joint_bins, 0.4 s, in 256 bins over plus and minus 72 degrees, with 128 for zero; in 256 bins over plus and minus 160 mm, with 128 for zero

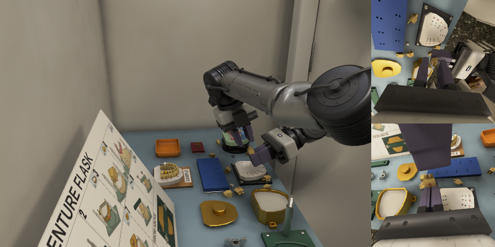R joints -10 -10 -12 94 23 -25 -36, 463 -21 76, 82 41 -40, 43 -90 -4, 1. L joints 48 4 -63 64 63 -96 -12, 498 -19 135, -34 -12 -93, -83 -44 35, 21. Torso joints 458. Base. Camera 474 751 501, 21 -90 -39, -97 -22 -1

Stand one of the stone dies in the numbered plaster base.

128 128 128 128 128 128 128 0 128 128 128 128 128 129 127 57 128 128 128 128
